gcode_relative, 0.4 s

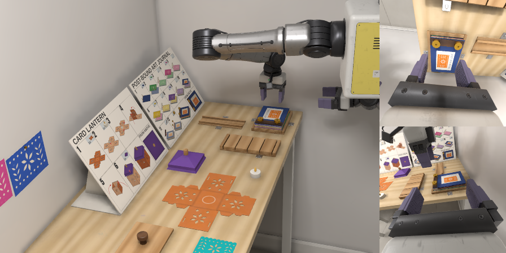R 309 182 965, 21 97 -6, 98 -21 0, 94. L 294 381 970, 0 0 -100, 28 96 0, 60. Base. Camera -1720 342 1937, 86 16 -47, 15 -99 -6

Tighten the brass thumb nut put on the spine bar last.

M2
